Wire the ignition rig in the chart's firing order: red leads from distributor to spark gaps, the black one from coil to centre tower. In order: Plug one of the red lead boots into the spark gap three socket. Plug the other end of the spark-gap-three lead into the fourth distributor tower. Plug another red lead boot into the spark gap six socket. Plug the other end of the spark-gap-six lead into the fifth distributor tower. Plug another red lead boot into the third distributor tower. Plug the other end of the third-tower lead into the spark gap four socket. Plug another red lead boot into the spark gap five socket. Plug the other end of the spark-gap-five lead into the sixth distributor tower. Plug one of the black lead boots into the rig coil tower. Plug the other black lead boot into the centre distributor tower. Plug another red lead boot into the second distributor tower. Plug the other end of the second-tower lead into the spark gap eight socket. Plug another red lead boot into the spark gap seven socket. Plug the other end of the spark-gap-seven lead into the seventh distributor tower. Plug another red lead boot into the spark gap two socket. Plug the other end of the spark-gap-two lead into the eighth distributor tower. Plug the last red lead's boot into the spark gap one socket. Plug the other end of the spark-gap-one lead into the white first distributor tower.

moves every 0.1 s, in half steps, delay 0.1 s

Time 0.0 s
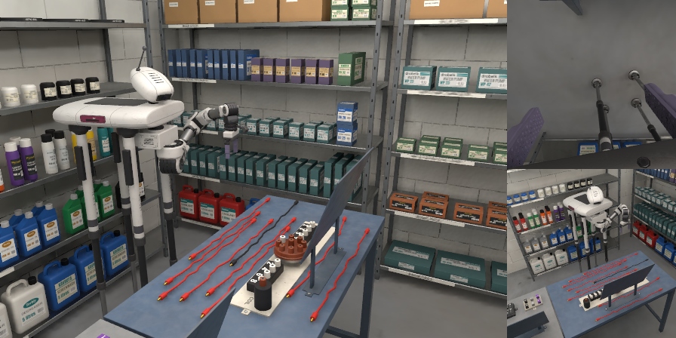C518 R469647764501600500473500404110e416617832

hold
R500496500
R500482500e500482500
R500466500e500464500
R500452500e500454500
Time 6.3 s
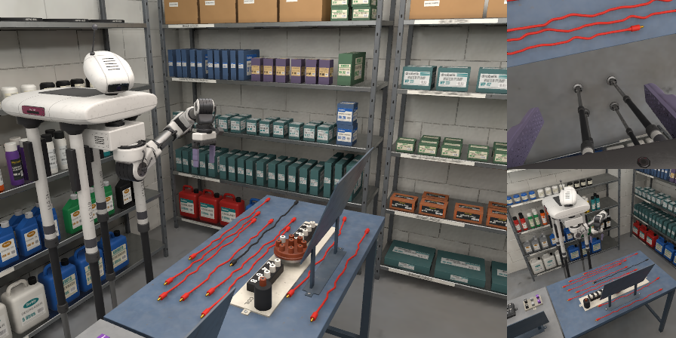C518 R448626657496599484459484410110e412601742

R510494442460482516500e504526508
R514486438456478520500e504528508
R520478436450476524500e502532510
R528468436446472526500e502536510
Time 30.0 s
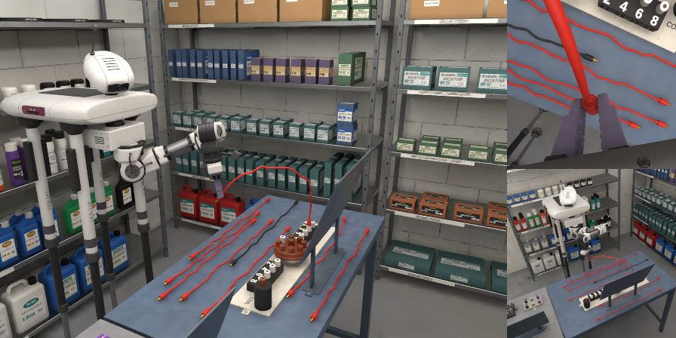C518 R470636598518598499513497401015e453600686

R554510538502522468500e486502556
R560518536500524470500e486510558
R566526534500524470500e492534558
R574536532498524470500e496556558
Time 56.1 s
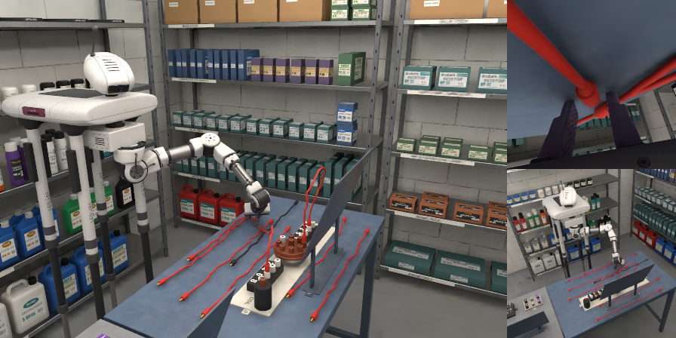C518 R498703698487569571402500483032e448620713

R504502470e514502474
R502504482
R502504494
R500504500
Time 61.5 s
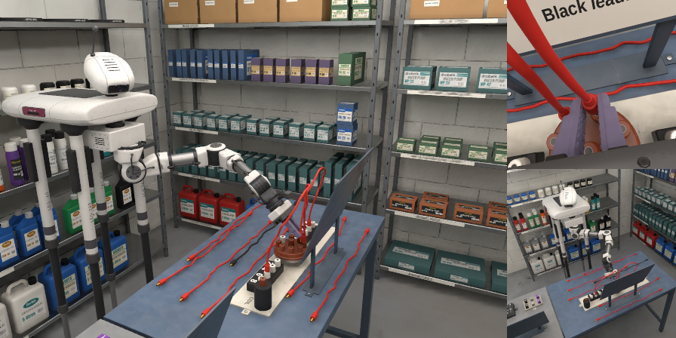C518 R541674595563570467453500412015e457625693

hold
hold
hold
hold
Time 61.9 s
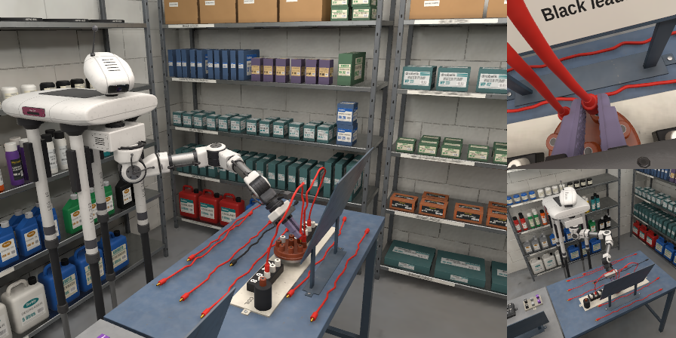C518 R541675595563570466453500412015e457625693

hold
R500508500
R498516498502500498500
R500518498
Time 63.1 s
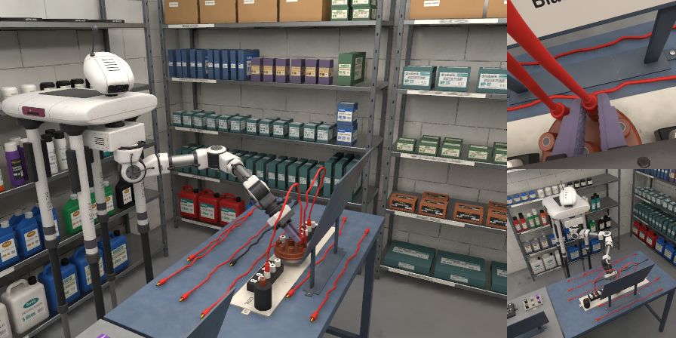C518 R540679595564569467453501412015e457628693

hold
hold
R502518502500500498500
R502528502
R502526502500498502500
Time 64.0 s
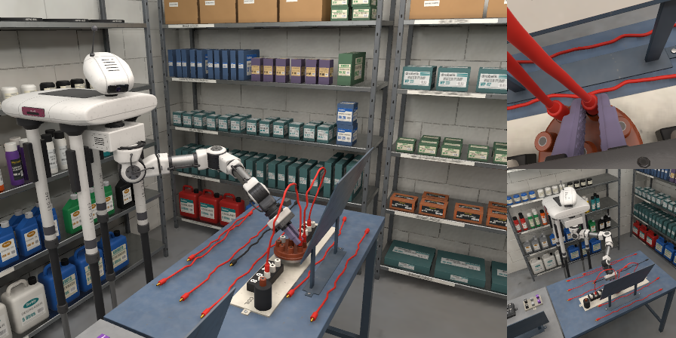C518 R540681595563571467453501412015e458628691

R504518500508498512500
R504512500504500506500
R502506502502500502500
R502502502500500498500
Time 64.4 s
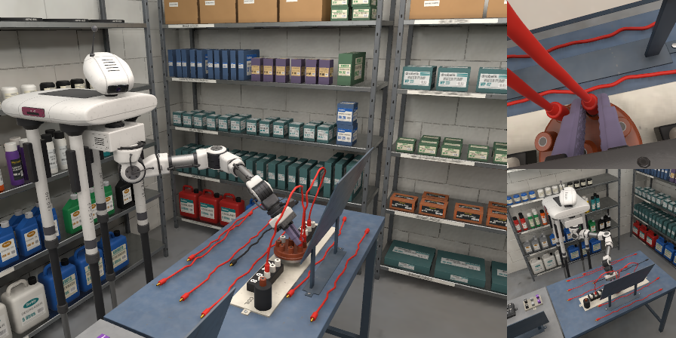C518 R540681595559574469453500412015e458628690

R500498502498500496500
R500498502498500496500
hold
hold
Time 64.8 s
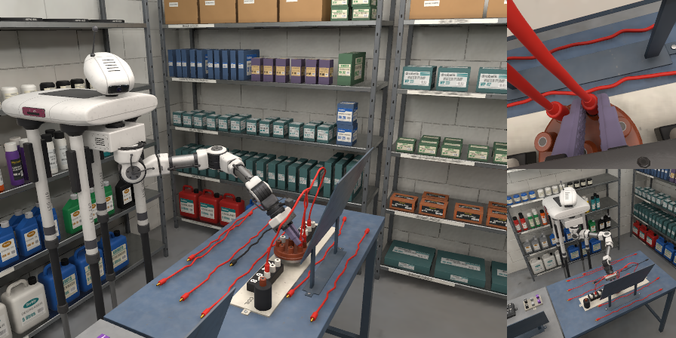C518 R540681595561572468453500412015e458628691

hold
hold
hold
hold
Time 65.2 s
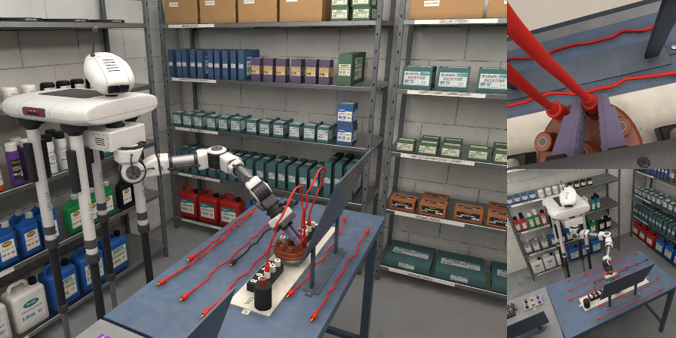C518 R540681595561572468453500412015e458628691

hold
hold
R502500502
R502502502500498500512
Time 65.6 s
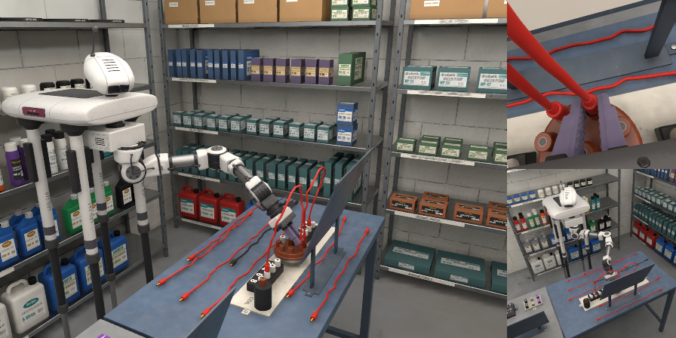C518 R540681595561572468453500412015e458628691

R502504502
hold
R502504502502500498500
hold
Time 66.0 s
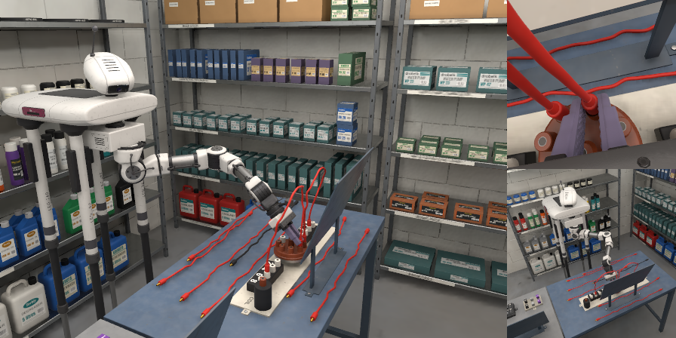C518 R541681595561572468453500411021e458628691

R498500498
R496496500
R484480508
R468464518e490468530
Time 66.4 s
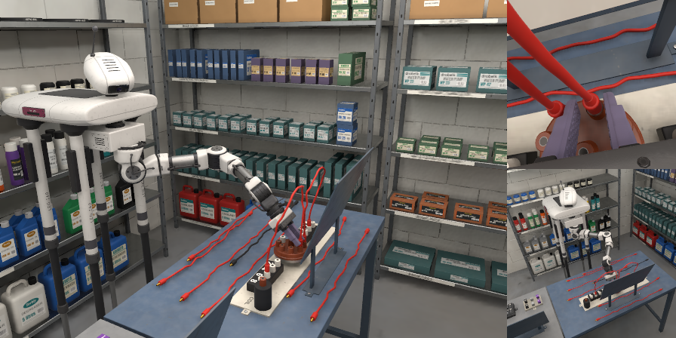C518 R540681595562572468453501412027e458628691

R446456530500500502500e482462550
R430456542502504504505e476460560
R436460552510512508500e472454558
R450464558518520514500
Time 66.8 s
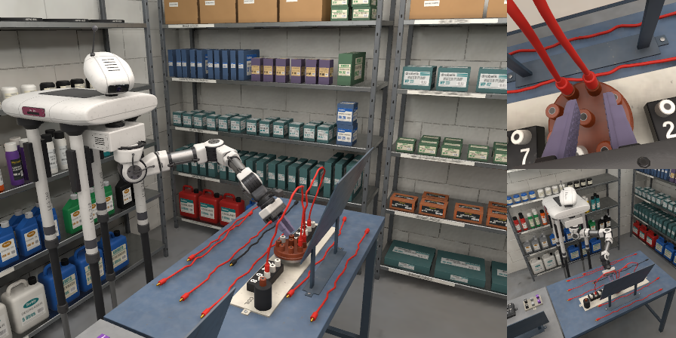C518 R530673601561573468452501412027e454621701

R466468554522526518500
R478470550522528520500
R484470548522528520500
R486472548522528520500
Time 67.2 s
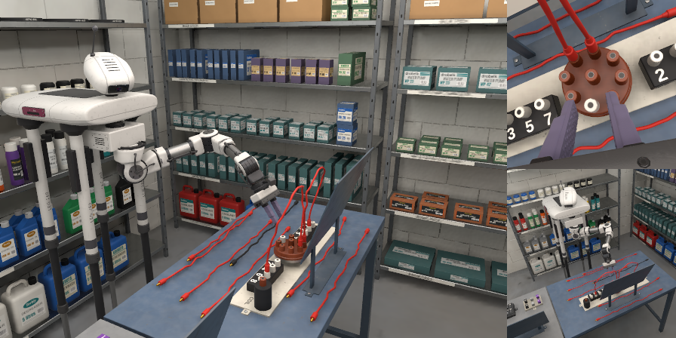C518 R521665614544585471436507424032e448612709

R488474548522526520500
R488474548524526518500
R490476546524526518500
R492478546524526516500e500478486
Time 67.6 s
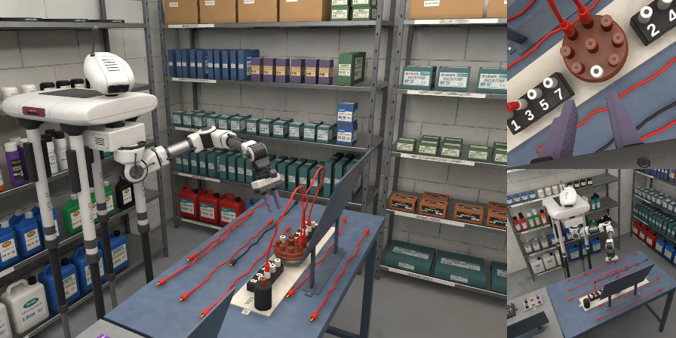C518 R518659624527594479421509439032e448609709

R494482548524526516500e500478484
R496488548526526514500e502482482
R500494546526526512500e506486478
R502498544526526510500
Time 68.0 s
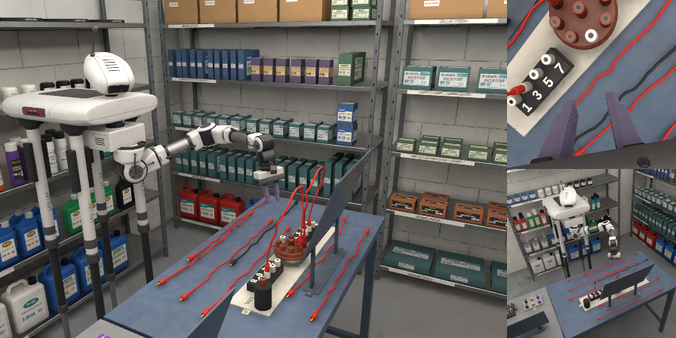C518 R516656634512599492410508458032e448605705

R504504546528526510500
R508508544528526508500
R512514544528526506500
R514518542528526506500
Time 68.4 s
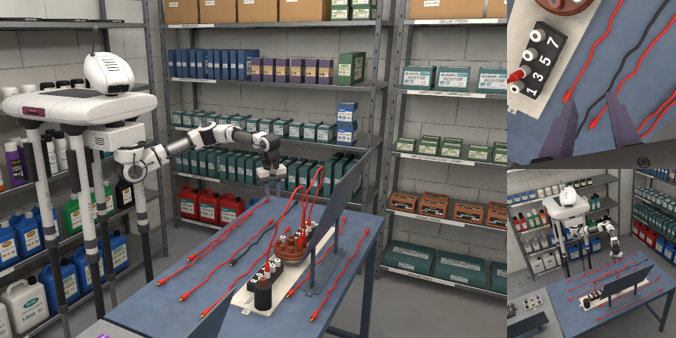C518 R518657644505599510403508478032e450604701

R516522540528526504500e506496480
R518528538528526500500e506496482
R522532538530526498500e506502484
R524538536530528498500e508508484
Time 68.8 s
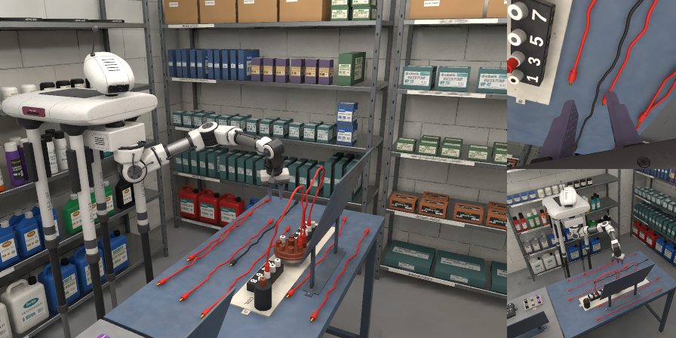C518 R520661652506596527400507496032e451604698

R526540534528526498500e508510486
R528542532528526498500e506510488
R528542532528526496500
R528544532528528496500
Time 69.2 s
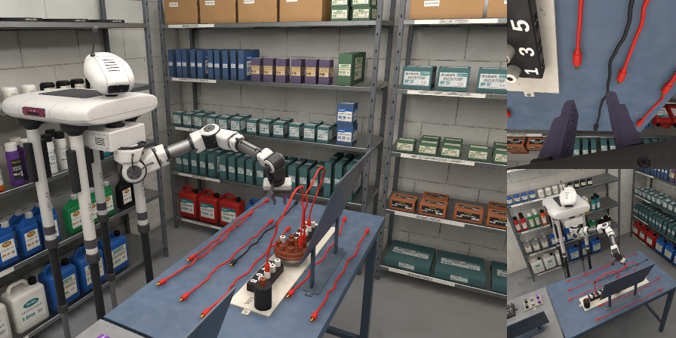C518 R526670659514588545402507518032e452606695

R528544532528528496500
R526550528528526496500
R520564518524522496500
R512574506520518498500e512532482
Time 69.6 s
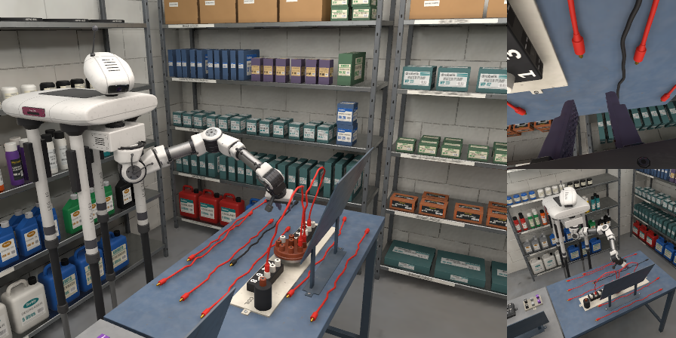C518 R532680666526577559408503538032e454610693

R502570494512512500500e512532480
R494556486e508526486
R492532488
R498510496
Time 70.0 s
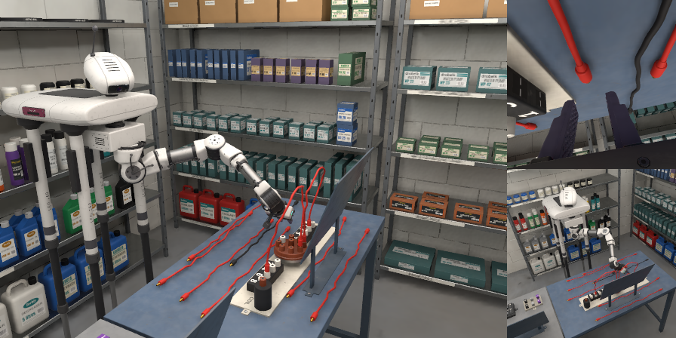C518 R533694665532571563411499546032e457617689

hold
R500500500
R500502500500500500495
R506514506
R510526512
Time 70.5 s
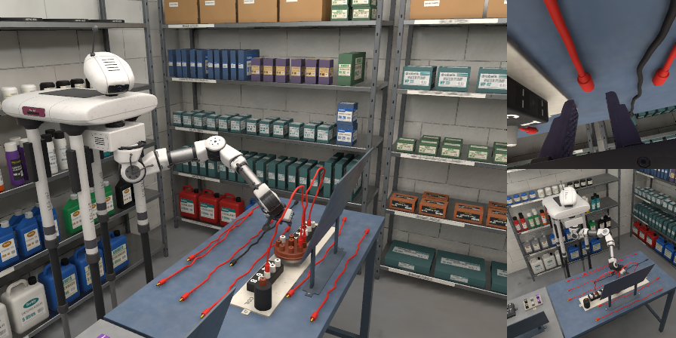C518 R532696665532571563411499546032e457618689

R512530516
R512530514
R506528508
R502522502
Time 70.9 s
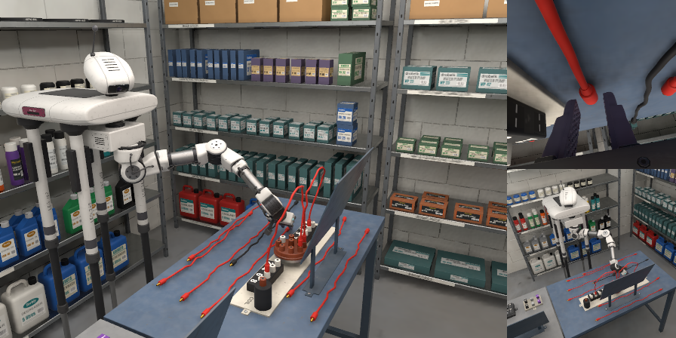C518 R535702668532571563411499546027e458622689

R500512500
hold
hold
R500506500500500500473
hold
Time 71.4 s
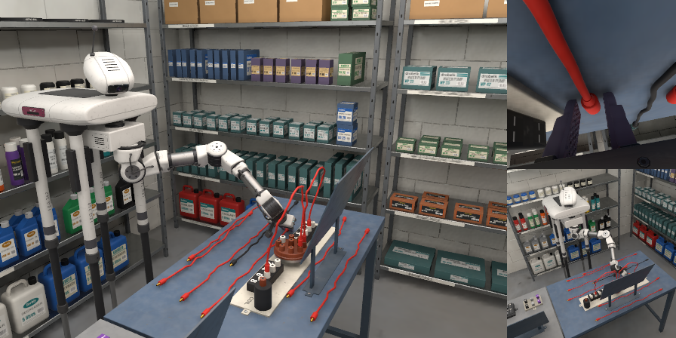C518 R535704668533570563411500546026e458623689

hold
hold
hold
hold
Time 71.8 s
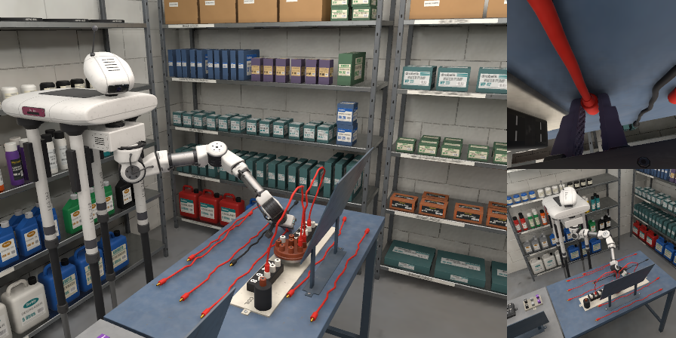C518 R535704668533570563411500546015e458623689

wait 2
R498482502
R496454500498498502500e496468504
R498424494492494498500e490452512
R496412486486488496500e488450512
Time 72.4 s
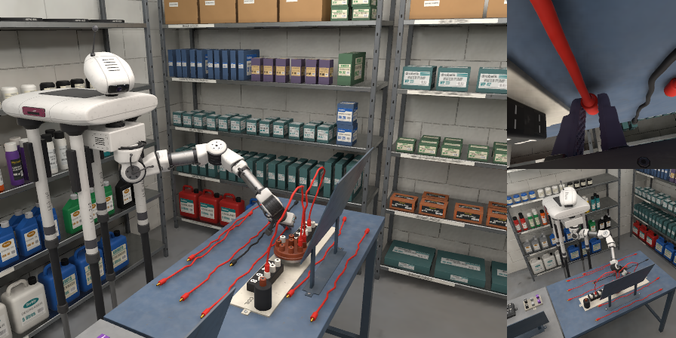C518 R535698668532571563411500545015e457618690

R494424478478484494500
R492442470472480492500
R492456470470478492500
R492462468470478492500
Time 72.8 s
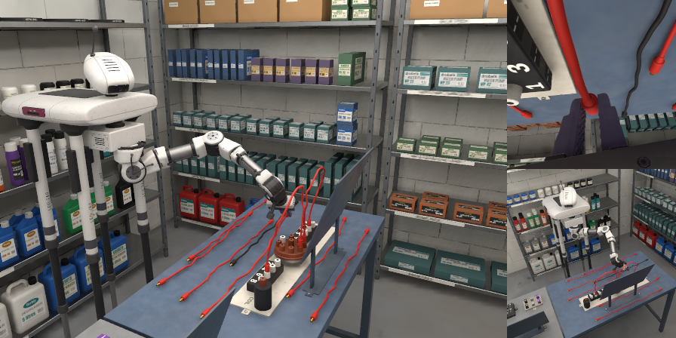C518 R533682663529579553406512533015e454611694

R492466470470476492500
R492470468468476492500
R494470468468478490500
R494472468470478490500e490488518
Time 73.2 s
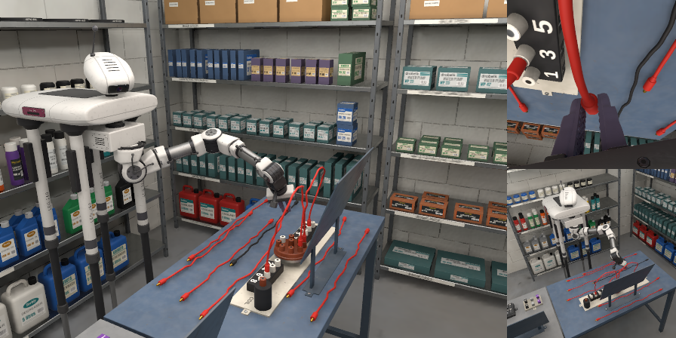C518 R532675656527588539404524512015e453610697

R492474468470478492500
R492474468468478492500
R492478470468478490500
R492480468470478490500
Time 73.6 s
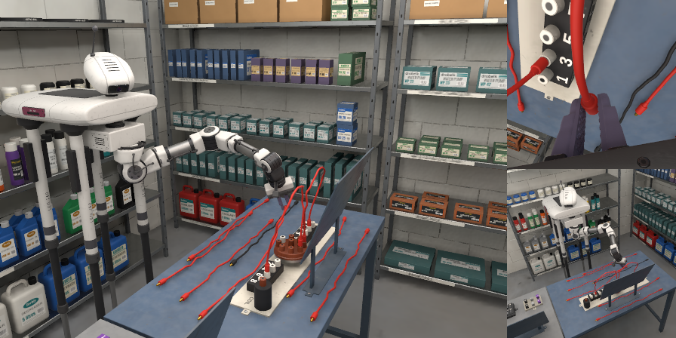C518 R531669649528593523406531489015e451609702

R492482468470478492500
R492484468468478492500
R492486472468478492500e488504528
R492488470470478492500
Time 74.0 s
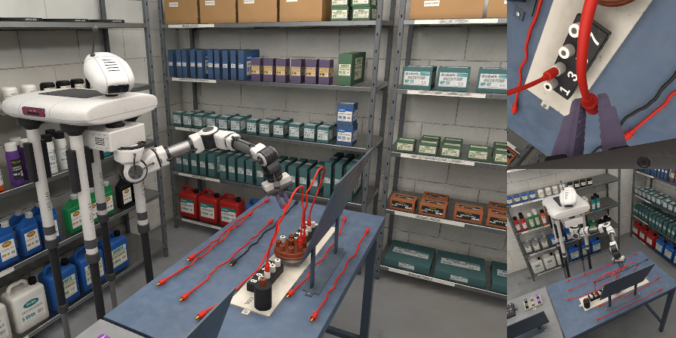C518 R529666642533594506412533467015e449610707

R492490470470478490500
R490494470468478490500
R490496472468478492500
R490496472468478492500
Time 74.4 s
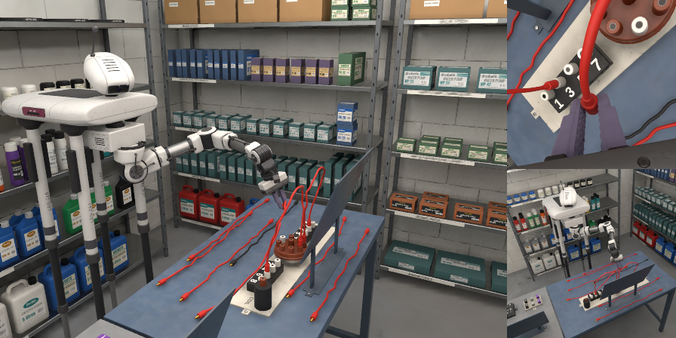C518 R527664637539592493420530448015e447612711

R490498470468480490500
R492502472470478490500e490518524
R494502472470478492500e492518520
R498504470470478492500e496522514
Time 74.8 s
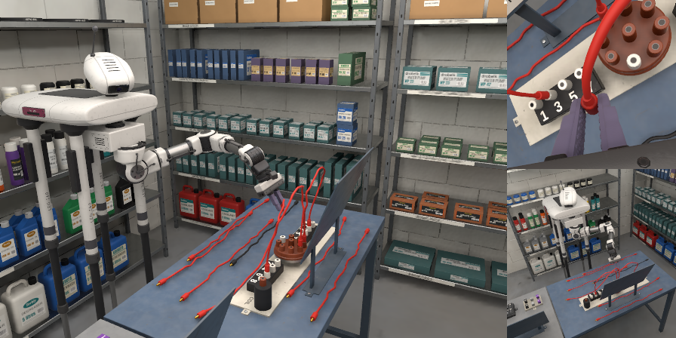C518 R526663631548585480432522430015e445616716

R502504466468478490500
R508508464468480490500
R526514456472480492500
R546524450476482494500
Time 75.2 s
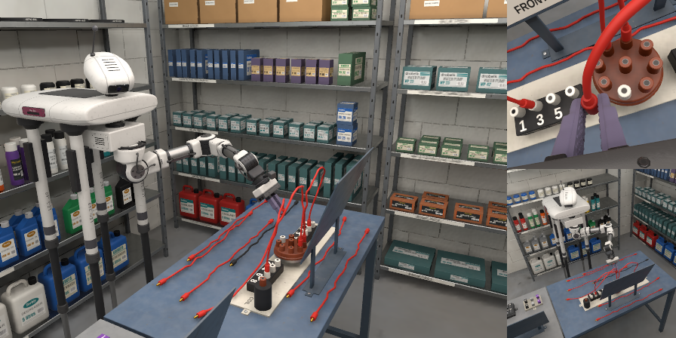C518 R526664624558576470446508416015e444622719

R560530450486490496500e530536452
R564532460e528520448
R550532472498500498500
R532530484
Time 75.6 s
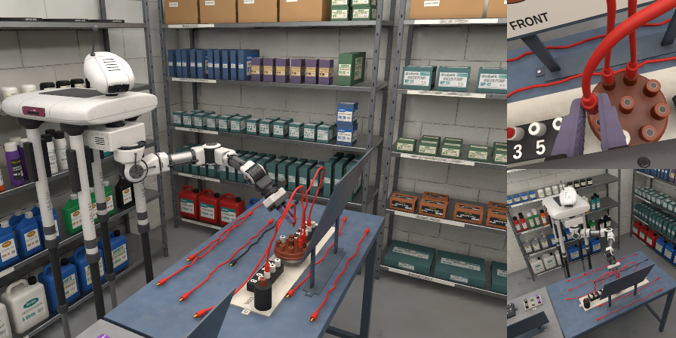C518 R539671613563571467453500412015e452631707

R516520494
hold
hold
hold
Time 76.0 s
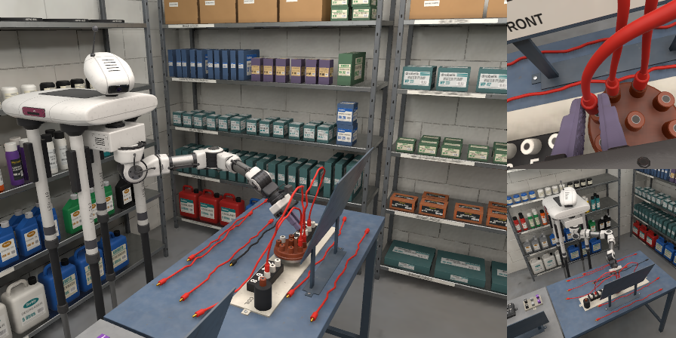C518 R542675612563570466453499412015e452632706

hold
hold
R498510498500500496500
R496518496498500492500
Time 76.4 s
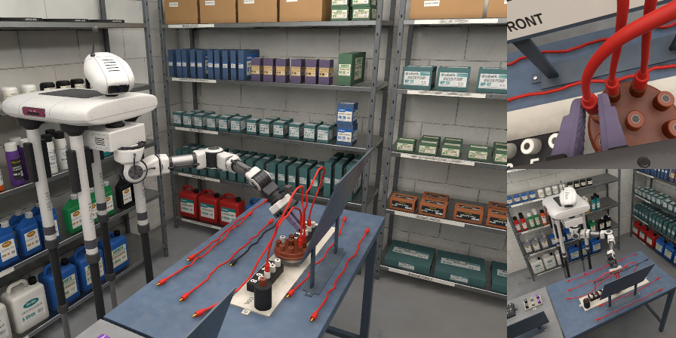C518 R542675612563570466453500412015e452633706

R498520498496500494500
R500516500
R498510502
R496506502
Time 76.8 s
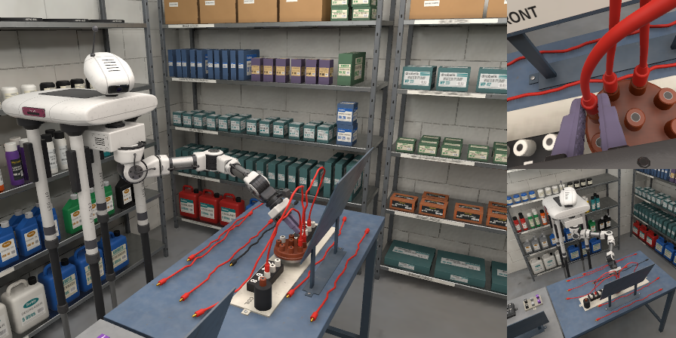C518 R542678611566567465453500412015e452636707

R500504500
R502506498
R502508498
R500508500
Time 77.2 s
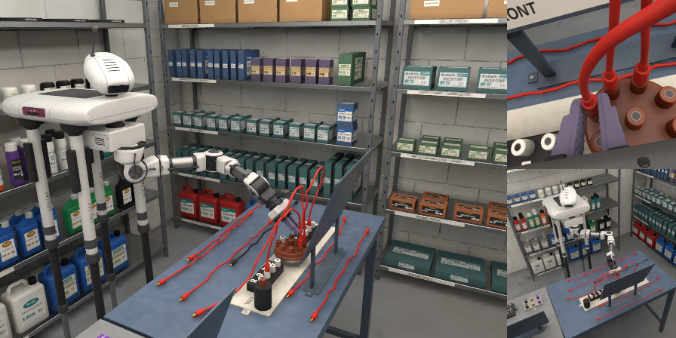C518 R542679612566567465453500412015e452637707

R498508500
hold
hold
hold
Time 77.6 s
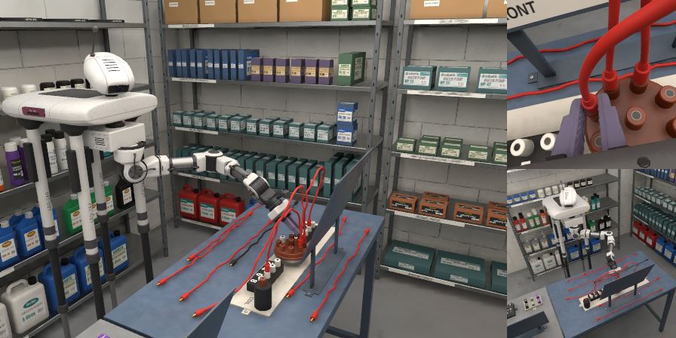C518 R542679612566566465453500412015e452637707

R500518500500500500500e500500500
R500528500500500498500
R500526498502500502500
R500528498504500510500
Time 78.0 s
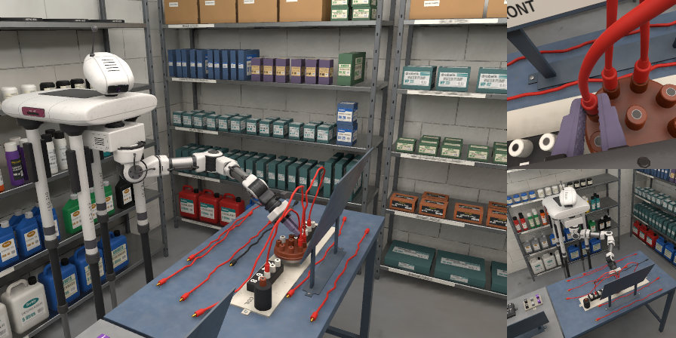C518 R542680612568564465453501412015e452638707

R502530498506500514500
R502528498508500516500
R502526498508500516500
R502518498506500512500
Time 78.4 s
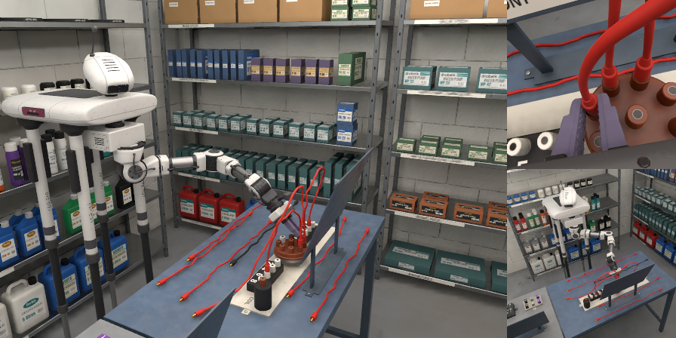C518 R542682611562571467453500412015e453636705

R502512498
R500506498502500502500
R500502498500500498500
R498498498498500496500
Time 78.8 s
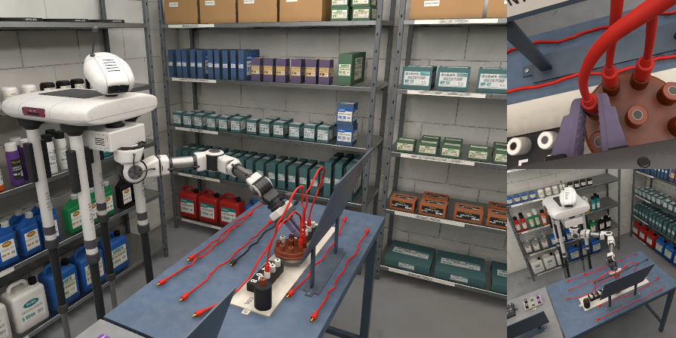C518 R542682611562572468453501412015e453635704

R498496500
R500496498498500498500
hold
hold
R500500498
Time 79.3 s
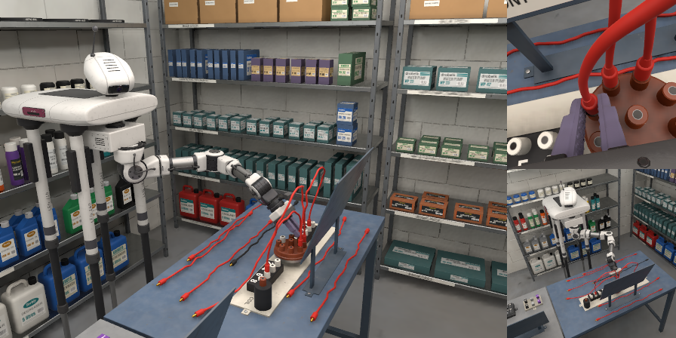C518 R542682611563571467453501412015e453636705

R500502500498500500512
hold
hold
hold
R500502500
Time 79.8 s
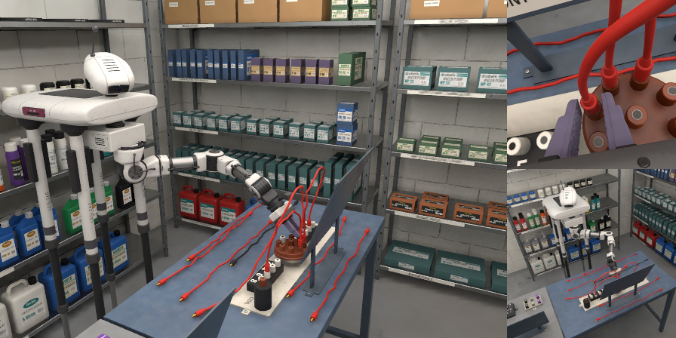C518 R542682611563570467453500412027e453636705

hold
R498498502
R486482508e496482512
R470464516
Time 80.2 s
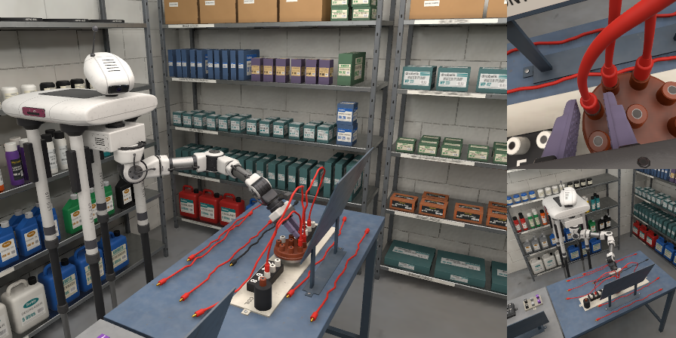C518 R542682612563570467453500412027e453636705

R446456530
R430454540500498502505
R434448542500492512500e472460548
R444442540498486524500e480446528
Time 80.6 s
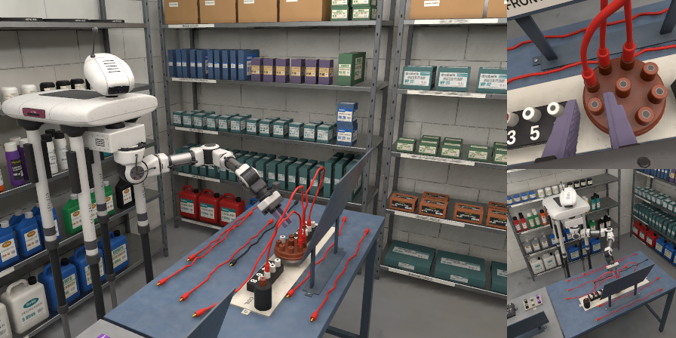C518 R528670619562572468456498410027e446629717

R460440532498484532500
R470444524498482534500
R468446512496482534500
R460452500496482534500
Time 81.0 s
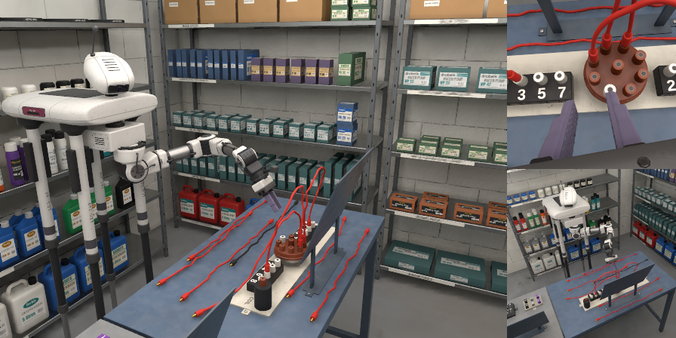C518 R521659624549582473468488406032e445621718

R446462484498480534500e508462474
R432470470498480534500e510466470
R418480451496482532500e512476468
R410490441496482532500e516482462
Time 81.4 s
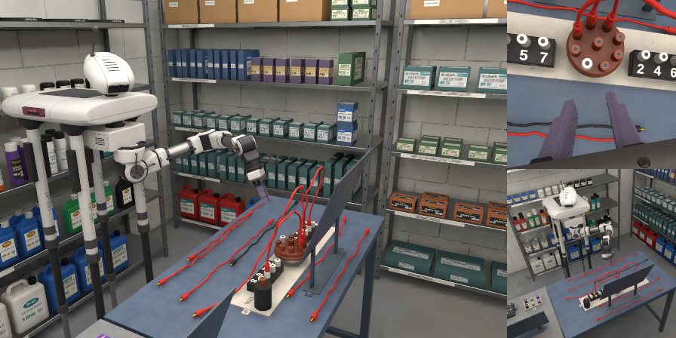C518 R508652620531592475485479403032e446614713

R404494435498482530500e518484456
R406494435498484530500e518490456
R408496431496484530500e518494454
R410500427496482532500e520498448
